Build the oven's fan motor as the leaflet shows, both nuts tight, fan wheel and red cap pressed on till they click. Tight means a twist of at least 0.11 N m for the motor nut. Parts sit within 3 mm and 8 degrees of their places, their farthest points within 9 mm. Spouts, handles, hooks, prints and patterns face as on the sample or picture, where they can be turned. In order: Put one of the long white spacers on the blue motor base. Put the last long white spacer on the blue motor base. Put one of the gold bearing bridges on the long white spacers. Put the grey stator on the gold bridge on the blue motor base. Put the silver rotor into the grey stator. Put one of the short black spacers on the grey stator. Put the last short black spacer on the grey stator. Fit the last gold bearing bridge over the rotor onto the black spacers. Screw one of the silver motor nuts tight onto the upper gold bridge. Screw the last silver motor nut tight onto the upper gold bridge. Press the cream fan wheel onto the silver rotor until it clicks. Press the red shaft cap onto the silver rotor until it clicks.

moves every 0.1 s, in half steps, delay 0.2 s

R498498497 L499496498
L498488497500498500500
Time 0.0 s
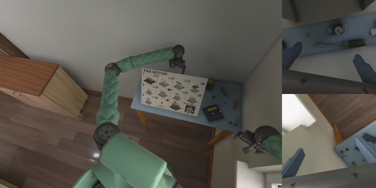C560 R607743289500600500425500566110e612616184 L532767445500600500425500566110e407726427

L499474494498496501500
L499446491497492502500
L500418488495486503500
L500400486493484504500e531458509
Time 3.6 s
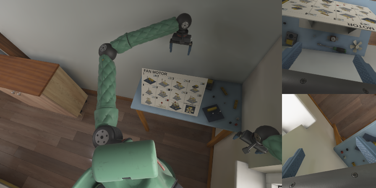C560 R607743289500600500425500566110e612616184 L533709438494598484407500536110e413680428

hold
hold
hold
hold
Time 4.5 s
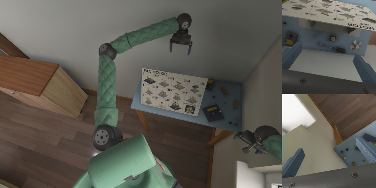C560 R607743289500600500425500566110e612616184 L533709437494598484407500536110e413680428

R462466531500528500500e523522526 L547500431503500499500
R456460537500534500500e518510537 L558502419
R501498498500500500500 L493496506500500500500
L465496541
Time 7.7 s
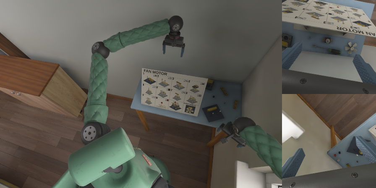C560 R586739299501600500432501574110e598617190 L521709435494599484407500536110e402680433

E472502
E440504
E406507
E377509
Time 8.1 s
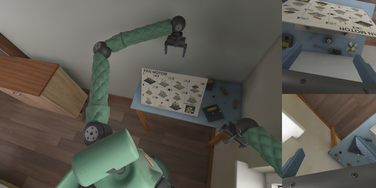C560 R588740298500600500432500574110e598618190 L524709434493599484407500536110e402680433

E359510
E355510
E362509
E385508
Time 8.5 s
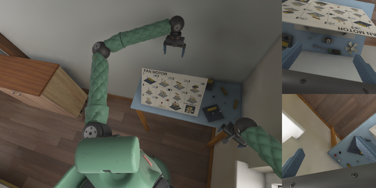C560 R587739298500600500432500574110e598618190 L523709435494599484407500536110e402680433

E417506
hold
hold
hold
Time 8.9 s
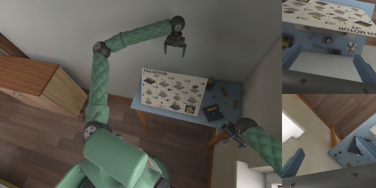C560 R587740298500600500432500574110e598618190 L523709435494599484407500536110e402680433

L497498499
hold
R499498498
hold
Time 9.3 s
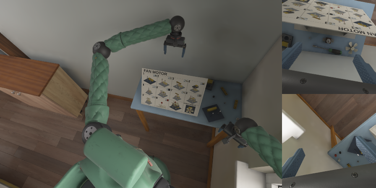C560 R587739298500600500432500574110e598618190 L523709435494599484407500536110e402680433

L493498497500502500460
L479502497502506499460
L457508498503510498460
L427516499505518497460
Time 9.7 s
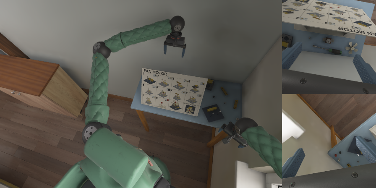C560 R587740298500600500432500574110e598618190 L523709435493599484407500537110e402680433

L405524502505526497460
L395528501507530496463
L391530499507532496500e410524488
L393528500507532496500e407522483
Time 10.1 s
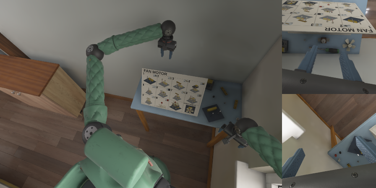C560 R587740298500600500432500574110e598618190 L507714435494599489414500551037e389683433

L395528499505532497500e406522479
L395528499505532497500
L395528499506530494500
L398532496506530494500
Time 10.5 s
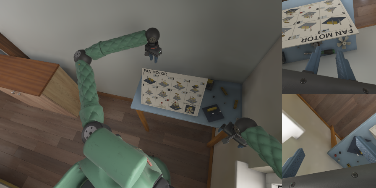C560 R587739298500600500432500574110e598618190 L485720435495600495428500569031e366688429

L403540496504530495500
L410552496504530495500
L418566497506532494500
L435580496504532492500
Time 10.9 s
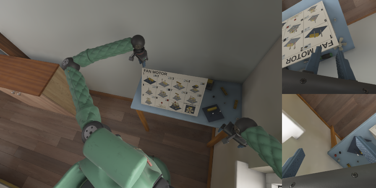C560 R587739298500600500432500574110e598618190 L464728435500600499445500584031e343694420

L452592496503532493500
L469600497503530493500
L483602497503530493500
L493606497502532492500e488512493
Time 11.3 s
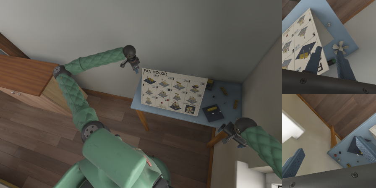C560 R587739298500600500432500574110e598618190 L451747435505600501466500594031e326700410

L499608496502532492500
L502606496502532492500
L502608496502532492500
L502608496502530492500
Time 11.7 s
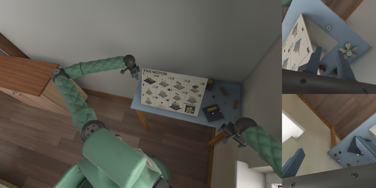C560 R587739298500600500432500574110e598618191 L450770435511599501488500599031e321703406

L503602493502530492500
L503602493499530491500
L501594494499528491500
L502580496500524493500e524512518
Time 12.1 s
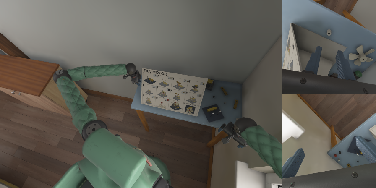C560 R587739298500600500432501574110e598618191 L450793435516599498511500599031e321707406

L501560497499518496500e520510515
L501534497501510497500
L499522496
L499506496
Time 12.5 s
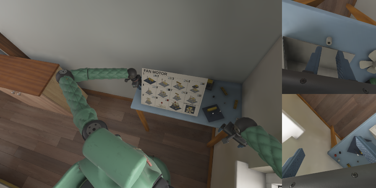C560 R587739298500600500432501574110e598618191 L450809434520598494527501596031e324710408

hold
hold
L501496497
L503502498
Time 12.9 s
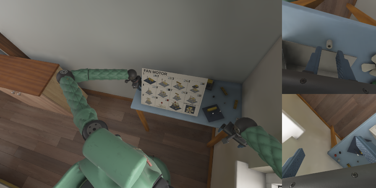C560 R587739298500600500432500574110e598618190 L450811434520598494528500596031e325711408

L508514497
L509528496
L508540494
L507542496
L502532496
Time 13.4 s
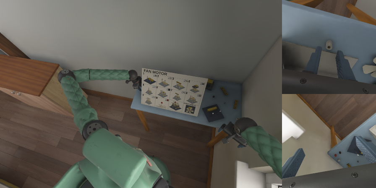C560 R587739298500600500432501574110e598618191 L451815434520598494528500596031e327712410

L501518497
hold
hold
L499496496500500500479
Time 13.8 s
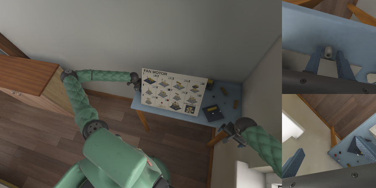C560 R587739298500600500432501574110e598618191 L452822434520598494527500596031e329715411

hold
hold
hold
hold
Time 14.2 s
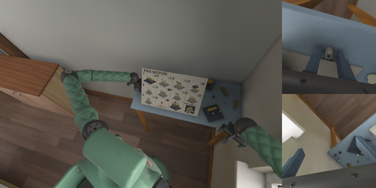C560 R587739298500600500432500574110e598618190 L452822434520598494528500596026e329715411

hold
L499482496
L497464495
L484438487
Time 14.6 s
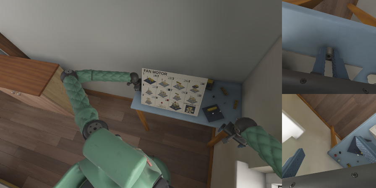C560 R587739298500600500432501574110e598618191 L452822434520598494528500596014e329715411

L473416477
L467402472
L464398471
L464398471
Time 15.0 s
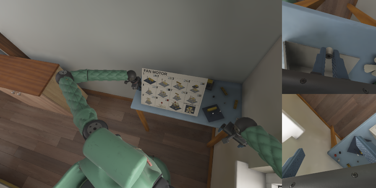C560 R587739298500600500432501574110e598618190 L448809431520598494527500596014e323711407

L471400471
L488412467
L510424464
L545448460
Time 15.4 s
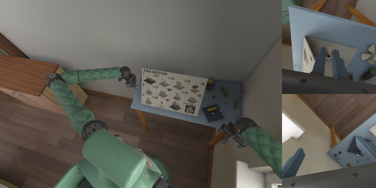C560 R587739298500600500432500574110e598618191 L441788425520598494527500596014e312705398

L573474455e560506556
L594492453
L602498455
L602506455
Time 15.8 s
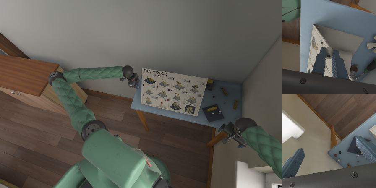C560 R587739298500600500432501574110e598618191 L452779417520598494527500596014e316705402

L601506456
L601504456e611512565
L602502455
L601502456
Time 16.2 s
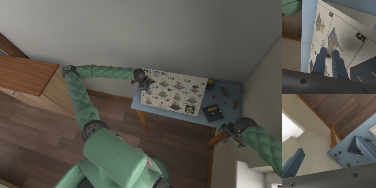C560 R587740298500600500432501574110e598618191 L474781409520598494527500596014e335708415

L602506455
L602506458
L603504457
L603504457e629512531
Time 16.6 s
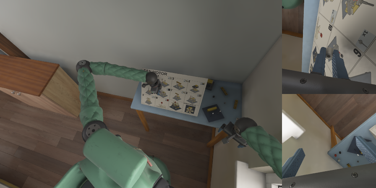C560 R587739298500600500432501574110e598618190 L495782400520598494527500596014e358711426

L602504455
L601504456
L601506456
L598504460e623516504
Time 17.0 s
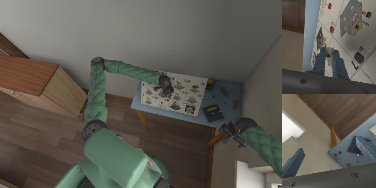C560 R587740298500600500432501574110e598618190 L517784391520598494528500596014e384713433

L598504460e623510499
L598504460e619510494
L597504458
L597504458
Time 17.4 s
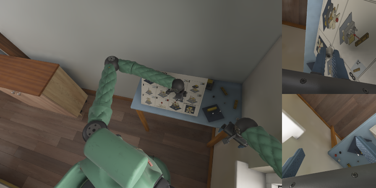C560 R587740298500600500432500574110e598618190 L539785383520598494528500596014e409716434

L600506459
L597504461e610512474
L600504459e617510466
L597504458e612510463
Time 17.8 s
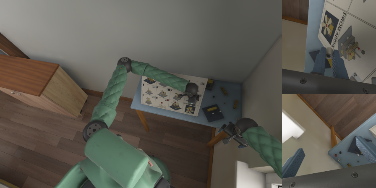C560 R587740298500600500432500574110e598618190 L561787374520598494528501596014e432719431

L596506459
L592504462
L585508464
L564520473
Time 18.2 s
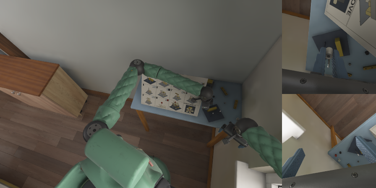C560 R587740298500600500432500574110e598617190 L582789366520598494528501596014e455720424

L541532482e549524469
L516530492e528518481
L503522498
L496510501
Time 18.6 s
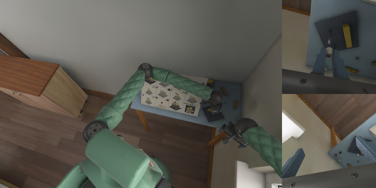C560 R588740298500600500432500574110e598617191 L595794361520598494527500596014e468724417

hold
L497496499
hold
hold
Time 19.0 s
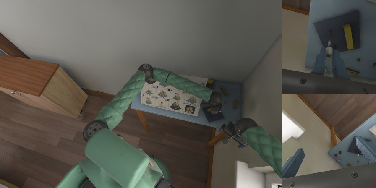C560 R587740298500600500432500574110e598617191 L595797360520598494528500596014e469725416

hold
L495496503
L493496504
hold
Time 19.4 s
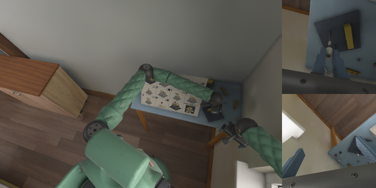C560 R588740298500600500432500574110e598617190 L595797360520598494528500596014e470725416

hold
hold
hold
L497500499
L494502499
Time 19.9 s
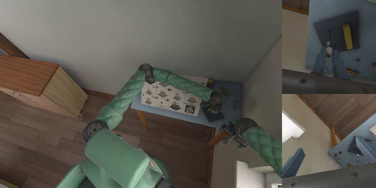C560 R587740298500600500432500574110e598617190 L595797361520598494528500596014e469725416

L493506497
L493506497
L496508498
L496508498
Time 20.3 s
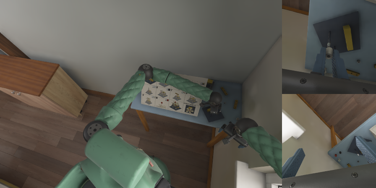C560 R587740298500600500432500574110e598617190 L595798361520598494527500596014e469726416

L496508498
L497508499
L497506499
L497506499
